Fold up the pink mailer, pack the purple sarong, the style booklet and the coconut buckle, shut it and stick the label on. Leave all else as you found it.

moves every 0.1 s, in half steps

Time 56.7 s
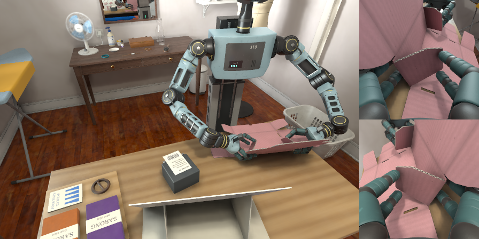C536 R581673423591540507491537408056t519464631i519536631m481536631r481463631e492640484 L631673429409539486470463588057t518537631i519464631m481464631r481537631e692630509

R496496508 L500496510
R498496507
R495496504 L501496504
R482498500 L515498503
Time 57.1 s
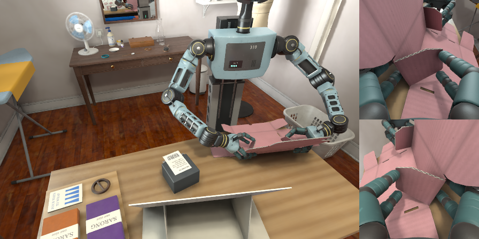C536 R581673423591540507491537408056t519464631i519536631m481536631r481463631e491640484 L632672430409539486470463588057t518537631i519464631m481464631r481537631e693630510

R466500497t500505500i500495500m500495500r500505500 L532498505t500495500i500505500m500505500r500495500
R454500494 L546500506
R445500493t500505500i500495500m500495500r500505500 L552500507502500499500t500495500i500505500r500495500
R435498493499498506500t500504499i500494499m500494499r500506499 L560498508501502494500t500496499i500507499m500507499r500493499
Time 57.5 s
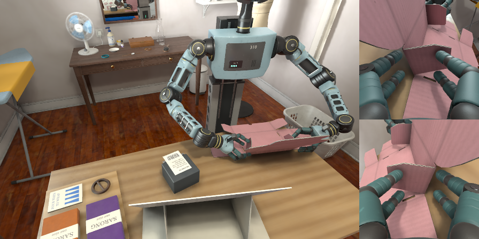C536 R573673422591540507491537408047t519469631i519532631m481531631r481468631e489639485 L639673430409539486470463588048t518532631i519468631m481468631r481532631e694629511

R428498494499496508500t500513497i500481496m500481495r500519496 L570496510501504492500t500487497i500520496m500520495r500480496
R422496493499494511500t500501500i500499500m500499500r500501500 L576496511501506489500t500499500i500501500m500501500r500499500
R425496494498494510500r500498501 L574496512501506489500
R448496496i500508502m500509502 L552498510
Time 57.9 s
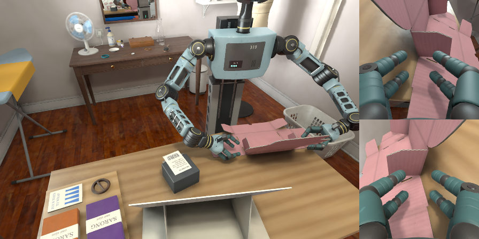C536 R561673421589545509492536407039t519472631i519528631m481527631r481473630e484636486 L651672432411545488470464588040t518529631i519473631m481473631r481527631e696625511

R470498498r500496501 L526498507
R490498500501498502500
L501498502
hold
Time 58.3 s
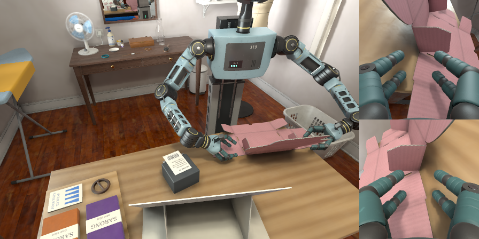C536 R559672421588546510492536407043t519470631i519530631m481530631r481470631e483635486 L654672432412546489471464589044t518530631i519470631m481471631r481530631e697624511

hold
R494496512484492500500t500503499i500496499m500496499r500504499 L503496513486508496500t500497499i500504499m500504499r500496499
R491492520472484500500t500510498i500485497m500485497r500515497 L505492525472516494500t500490498i500515497m500515497r500485497
R486490527460478499500t500504499i500494499m500495499r500505499 L507488533462522492500t500497499i500504499m500504499r500496499
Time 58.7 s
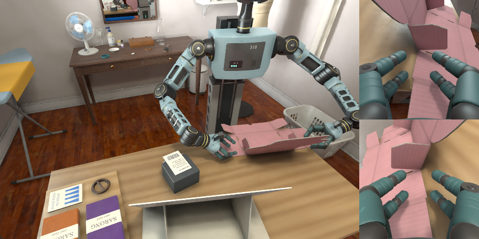C536 R558672422588547510497527404031t519476630i519523630m481523630r481477630e482635487 L654672434412547489474473593031t518524630i519477630m481477630r481523630e698624513

R486488530458476498500t500511498i500483496m500483496r500516496 L506486536460524492500t500490498i500515496m500515496r500485496
R484488531458474498500t500498501i500504501m500504501r500496501 L508488535457524491500t500501501i500496501m500496501r500504501e518476529
R484490531458474498500r500495502 L508488535457524491500i500496502r500504502
R486490530458474498500 L506490536457524491500
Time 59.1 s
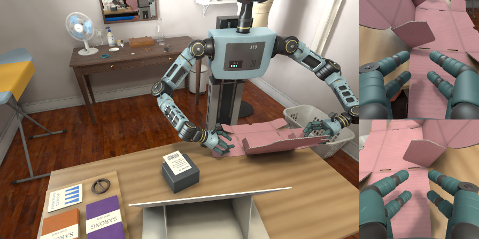C536 R555670427586549511511503401030t519476631i519522630m481522630r481478630e478634490 L656670440413549489487498599030t518524631i519477630m481478630r481523630e701620518

R486490530458474498500 L506490536458524490500
R487490531457474501500m500502501 L505490537460526489500
R488492533458472503500 L502492537460526486500t500501500
R489492534460472504500 L502492537462528485500
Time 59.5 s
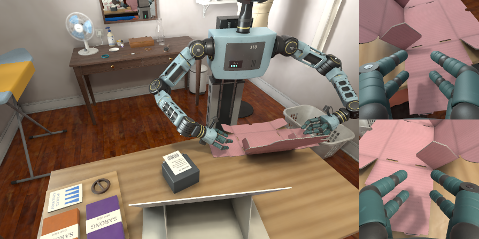C536 R553669432584553511526479406033t519475631i519525631m481525631r481475631e475632494 L656669446415552490501521598033t518525631i519475631m481475631r481525631e704615523

R489492534461470506500 L499492537463528483500
R489494537461470509500e476478515 L499492537465530482500
R489494537461470509500e473474514 L499494537464530481500
R492496538461472509500 L499494537464530481500
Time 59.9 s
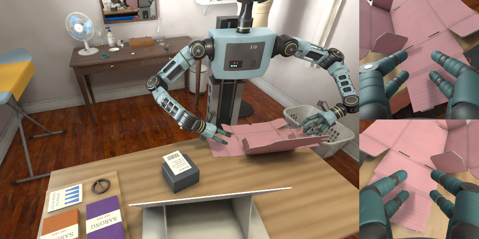C536 R552668438580559512542460418033t519475631i519525631m481525631r481475631e471629497 L657668451420559492520540589034t518525631i519475631m481475631r481525631e706608527

R492496538459472507500 L498496538464528481500
R493498536459472507500 L495498538465528482500
R495500538459472507500 L493498539463528483500
R495504545458474506500 L488502546460526486500
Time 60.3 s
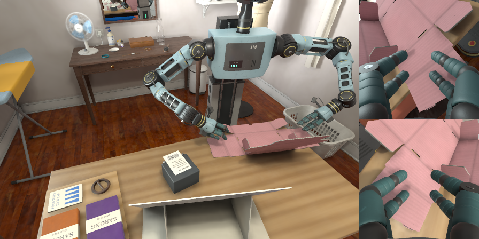C536 R551668444575565510556445437033t519475631i519525631m481525631r481475631e467625501 L656668457425565491538555574034t518525631i519475631m481475631r481525631e709594527

R497508554458476503500 L487508554459524487500
R501512564456478500500 L486514563457520489500e493422501
R503516570455478498500 L483518568456520490500e496456529
R507520572453480497500 L480520570456518490500e496476537
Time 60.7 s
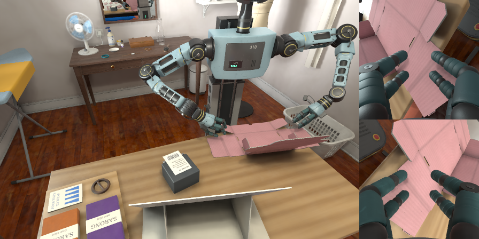C536 R551670453574567502562432461034t519475631i519525631m481525631r481475631e461618507 L653670467427567483550568554034t518525631i519475631m481475631r481525631e708578525

R507522572455480495500 L476522569455520493500e498492542
R507524572455480495500 L475524567455520493500e498500542
R507524572455480495500 L475524567455520493500e498510548
R507524572455480495500 L475524567455520493500e497518557
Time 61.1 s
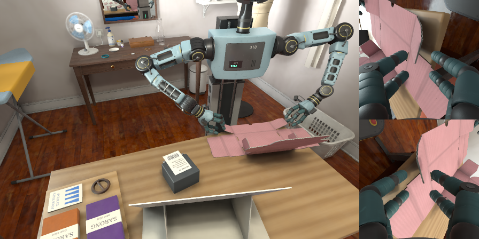C536 R552675465576565493564424487034t519475631i519525631m481525631r481475631e457608512 L649674477428564474558576529034t518525631i519475631m481475631r481525631e708577532

R507522569458482496500 L476522566458518493500e495522561
R504516549469486497500 L481516546469514494500e495520545
R501508527 L489508527
L496504511
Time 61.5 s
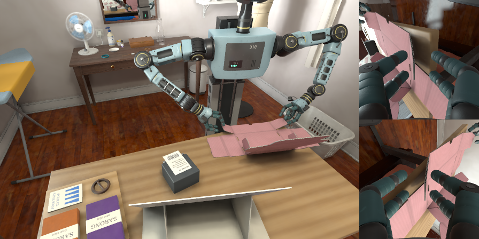C536 R553677472578562488563422505034t519475631i519525631m481525631r481475631e455601512 L647676484428562468562578511034t518525631i519475631m481475631r481525631e707580540

hold
hold
hold
hold
R522500498 L481500492
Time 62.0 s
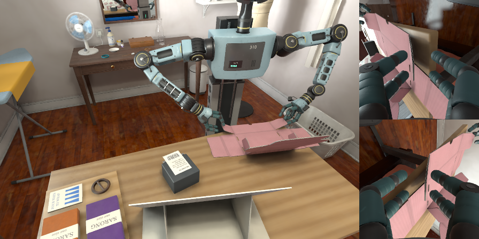C536 R553677472578562488563422505034t519475631i519525631m481525631r481475631e455601512 L647677484428562469562578511034t518525631i519475631m481475631r481525631e707580541

R543500496 L462500485
R559500490 L445498477e505532481
R561500492t500505500i500496500m500495500r500505500 L444498476t500496500i500505500m500504500r500494500e506532482
R543500493 L462500482
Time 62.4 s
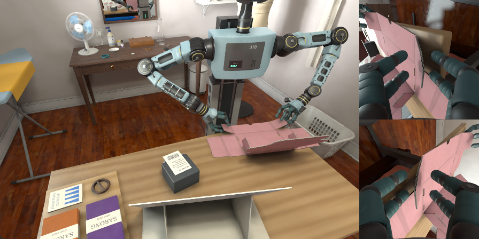C536 R561677471578562488562422505032t519476631i519525631m481525631r481475631e459615518 L640677481428562469562578511033t518525631i519476631m481476631r481524631e708584538

R520502496i500496500m500495500r500505500 L481502492t500496500i500505500
Rt500505500i500496500m500495500r500505500 L496504498t500496500i500505500m500504500r500494500
R496504501500502500500i500496500m500495500r500505500 L501504502t500496500i500505500m500504500r500494500
R496504501t500504500i500496500m500495500r500505500 L504504502t500496500i500505500m500504500r500494500
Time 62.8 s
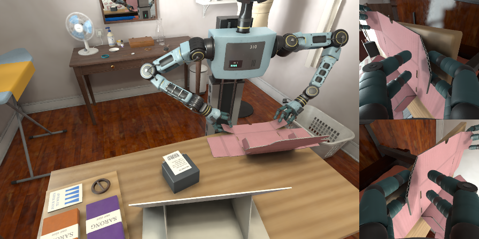C536 R563678471578562488563422505021t519482631i519520631m481519631r481482631e461619519 L637677480428562469562578512021t518519631i519482631m481480631r481517631e708586537

R496504501t500505500i500496500m500495500r500505500 L504504502t500496501i500505500m500504501r500494500
R496504501i500496500m500495500r500505500 L504504502t500496501i500505500m500504501r500494500
R496504501t500504500i500496500m500495500r500505500 L503504500t500495500i500505500m500504500r500494500
R496504501t500505500i500496500m500495500r500505500 L503504500t500494500i500505500m500506500r500494500
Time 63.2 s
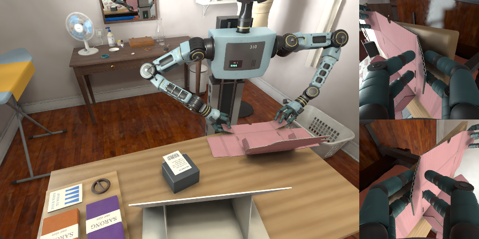C536 R563678470578562487563422504012t519487631i519515631m481513631r481487631e461619519 L638678480428562469562578511011t518514632i519487631m481485631r481511632e708586537

R494504499503500500500i500496500m500495500r500505500 L503504500503500500500t500494500i500505500m500506500r500494500
R496500495514500499500t500505500i500496500m500495500r500505500 L503498497515500506500t500494500i500505500m500505500r500495500
R498494491530500496500t500505500i500499500m500495500r500505500 L505494493529500513500t500494500i500501500m500505500r500499500
R500490487542502494500t500505500i500502500m500499500r500505500 L504488489540498517500m500506500r500500499
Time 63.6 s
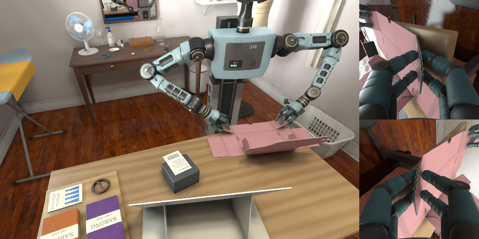C536 R562679470578562492562422499003t519492631i519511631m481509632r481492631e461619518 L639678480426562473559579517001t518508632i519491632m481490632r481507632e709587536

R499486486548502492500t500507497i500490496m500487494r500511495 L504488486545498517500t500495497i500509496m500508496r500490495
R499488486548504492500t500514491i500478489m500475485r500522487 L503488487546498519500t500487492i500521489m500520489r500478488
R497488487549504491500t500520487i500470482m500465476r500529479 L501490486546496519500t500479487i500530481m500530480r500469480
R494492487549506491500i500475484 L500492487545494520500t500478487i500530480m500532479r500469479
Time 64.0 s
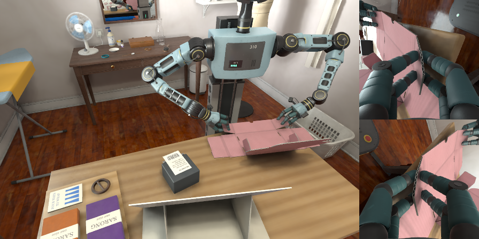C536 R562677468581559507559422476000t519493630i519507629m481509631r481495631e464623514 L639676478420558487551578538000t518507631i519493631m481491631r481505631e709589532

R491492486549508491500i500476485m500467477 L499494486545492520500t500479487
R490494485549508491500m500468479r500527481 L497496487545490520500
R487494484549510491500i500477486 L494496487545490520500
R485496484548510492500 L491496486544490519500
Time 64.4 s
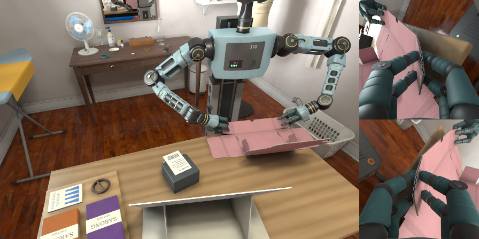C536 R561675466584551518553429453000t519493630i519506629m481508631r481495630e466627512 L639675476414551497539570559000t518506631i519494630m481491631r481504631e709594527

R483496485549512494500 L489496486544490519500
R481496487549512494500 L489496486544488519500
R480498488547514495500 L487498487545484517500
R479498486547516495500 L486498489544484516500
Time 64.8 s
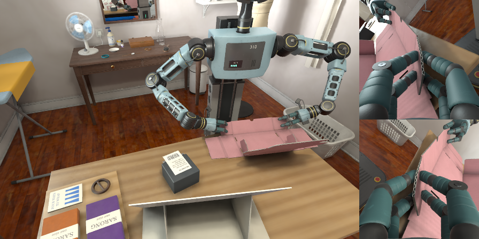C536 R558675463588541525546443432000t519493630i519506629m481509631r481495630e468630510 L637674473409541503528557577000t518506631i519494630m481491631r481504631e708599523

R476500486547518495500 L484498487544484516500
R476500486547518495500 L483498488544484516500
R476500486546518496500 L481500487544482516500
R474500487546520499500 L483500488543478514500
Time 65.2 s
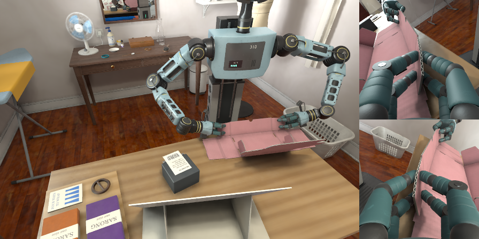C536 R555674461591531526537462415000t519494630i519506629m481508631r481495630e469631509 L634674471405531503515537591000t518506631i519494630m481491631r481504631e707603520

R474500487544522500500 L481500490543476511500
R473500489544524500500 L481500490542474510500
R473502489542526502500 L480500491543474509500
R474502490544526503500m500467478 L480500491543474509500
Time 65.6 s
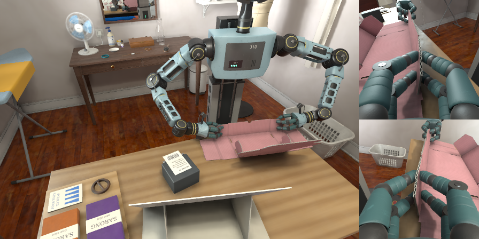C536 R551674458595524521525485404000t519494630i519506629m481508631r481495630e469631510 L630674469403525497501515599000t518506630i519494630m481491631r481504631e706606519

R474502490543526506500 L481500490543474506500t500480488i500529481m500532478r500471480
R474502490545524507500m500467477 L481500490542476504500
R474502487544524510500 L481502490542476502500
R474502487543522511500 L481502490544476500500
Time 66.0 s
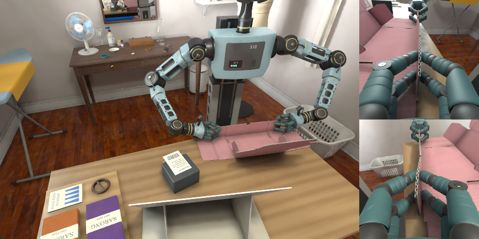C536 R548674456596523514512510401000t519494630i519506629m481508631r481495630e467628512 L626674467403523490487490599000t518506630i519494630m481491631r481504631e706609521

R474502487544522513500 L483502488546476499500
R477502488544522513500e478468495 L483500488546478499500e500504510
R478502489543524514500 L484500490544478497500e500504513
R480502488542522517500 L487500490545478495500e500504513
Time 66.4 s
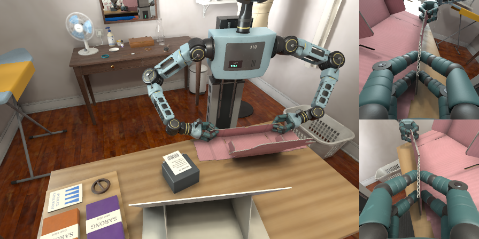C536 R544674454596526508498534406000t519494630i519507629m481508631r481496630e464624511 L623674464405525484475465590000t518506630i519494630m481491631r481504631e705610523

R481502490542522520500 L487500490545478492500m500533477r500472481e502498512
R484504490542520520500 L488500489545478489500
R485502491542520520500 L490500490545480489500
R488502492542518523500t499518490m500466476 L491500489545482489500
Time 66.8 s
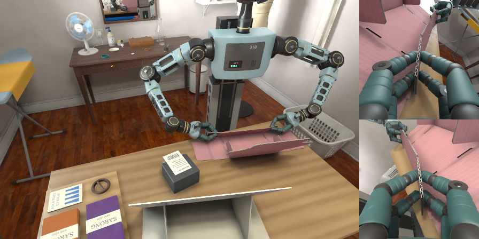C536 R542675452594533504484555418000t519494630i519507629m481508631r481496630e461619510 L621675462408534480464445575000t518506630i519493631m481491631r481504631e706610524

R491502492543518524500 L492500491545484486500
R492502491541516526500 L495500491545484486500
R495504491541514526500 L498500491544486485500
R498502491541512526500 L500502490546486483500
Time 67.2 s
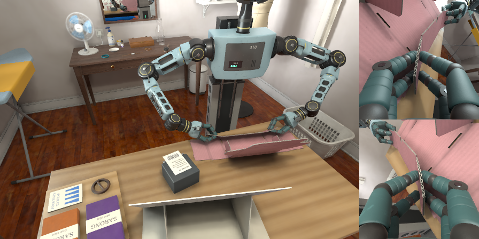C536 R541676450590544504469570436000t519494630i519507629m481508631r481496630e460615507 L619675460412544482454430554000t518505630i519493631m481491631r481504631e706609521

R501502492541512528500 L500502490546488483500
R501504492542510530500 L500502490546490483500t501481490i500530480m500533476
R502506490541510528500 L501504489546492483500
R500508490530506522500t500519489i500479487r500526482 L502506490534494488500i500527482
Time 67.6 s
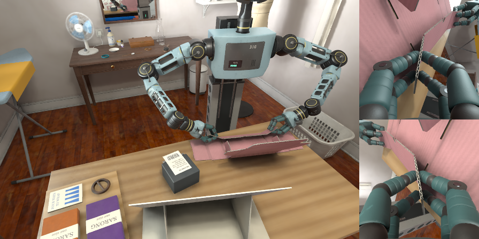C536 R542675449584554510455577455000t518492630i519504628m481509632r481496630e460614503 L619675459416554488446423533000t518508630i519496630m481490632r481503630e706608518

Ri500481489m500466475r500525483 Li500525484r500473483
Ri500483491m500465475r500524484
R497508497504498505500 L503508497505502496500t501477488i500523485r500475483
R497508500493496498500t501522489i500485491 L503508500493506501500
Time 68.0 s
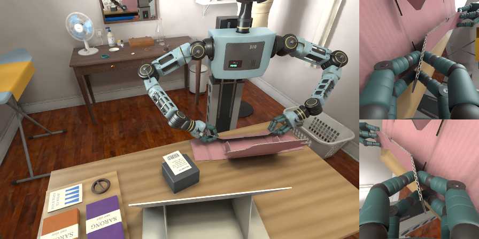C536 R542675449582556511452578460000t518490630i519503628m481510632r481497630e461615502 L619675459418556490444422527000t518510631i519497629m481489632r481502631e705608517

R494508502481492487500 L504506505479510506500
R494506505472488482500m500464473 L505506506468512511500
R492504509467486478500 L505504509462514513500m500536473
R492504509464486478500 L504502512460514514500
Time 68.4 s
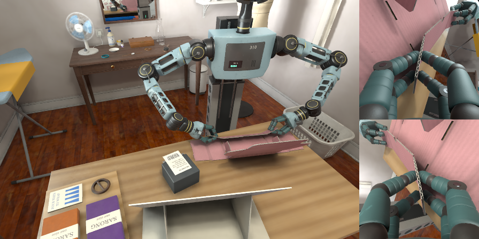C536 R542676449587549508462576447000t518492629i519505628m481509632r481496630e460615505 L619676459414549486450424542000t519508630i519495630m481490632r481503631e706609519

R492502512463484476500i499481489m500465474r499524483 L506500513457516514500
R493500511463482476500 L504498512456518513500i500527483m500535474r500473482
R493498511461480478500 L506498511456520513500
R495498507461480478500 L506498508456520513500
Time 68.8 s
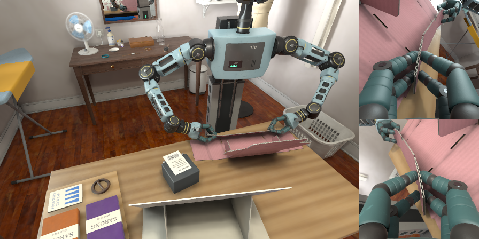C536 R541675450592538507478567429000t518493629i519506629m481509632r481496630e461618507 L619675461409538485461433563000t519507630i519494630m481491631r481503631e705611521

R495500507461480478500 L505500506456520513500
R495500504460480479500t501519490i499479488m499465473 L505498506455520511500
R495500504461478480500 L504498505454522509500
R497498503460478483500 L504498502454522507500
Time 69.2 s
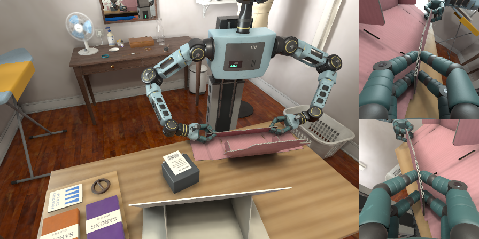C536 R541675451595528511495551414000t519493630i519506629m481509631r481496630e464624509 L619675461405528487474448581000t519507630i519494631m481491631r481503631e704615522

R496498501459476484500 L504498502455524505500
R497498500459476487500 L504498499456524503500t500480489i500528481
R497498500457476489500e516518485 L503496500454524501500
R499498498457476489500 L504496499454524501500
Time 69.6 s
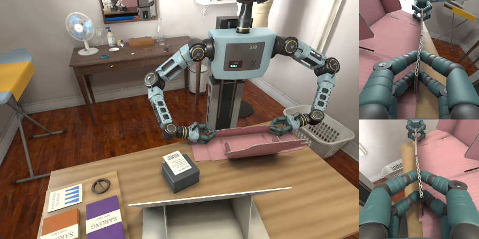C536 R540675451596523518510530405000t519493630i519506629m481508631r481496630e467628507 L619675462403524494487469594000t519506630i519494631m481491631r481503631e702619521

R499498498457476489500 L503496497454524501500
R500498497458476490500 L503496497454524501500
R500498497460476492500 L502496499456524500500
R499496498472482494500 L502496499469518500500
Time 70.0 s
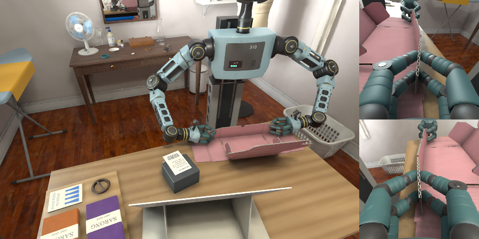C536 R541674451594523525524506403000t519493630i519506629m481508631r481495630e470631504 L619674461403523501500493600000t519506630i519493631m481491631r481504631e700621520

R498498501485490497500
hold
R498500501497498500500
hold
